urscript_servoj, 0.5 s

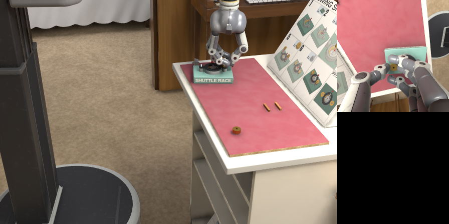R joints -40 71 -55 101 -88 -63 -24, 605 -7 77, 0 0 -100, -99 16 0, 16, tips 0 -18 176, 30 -4 167, 0 21 178, -30 -4 167. Torso joints 910. Base. Camera 386 -1414 717, 2 86 -51, 100 -2 -1
servoj([-0.6999, 1.2434, -0.9620, 1.7635, -1.5381, -1.0920, -0.4146])
rq_move(227)
set_thumb([0.000, -0.018, 0.176])
set_index([0.030, -0.004, 0.167])
set_middle([0.000, 0.021, 0.178])
set_ring([-0.030, -0.004, 0.167])
set_torso([0.910])
set_base([0.000, 0.000, 0.0000])

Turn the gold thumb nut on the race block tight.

servoj([-0.6917, 1.2390, -0.9542, 1.7637, -1.5477, -1.0879, 0.5324])
rq_move(252)
set_thumb([0.000, -0.012, 0.174])
set_middle([0.000, 0.013, 0.175])
set_ring([-0.030, -0.004, 0.168])
set_base([0.000, 0.000, 0.0001])
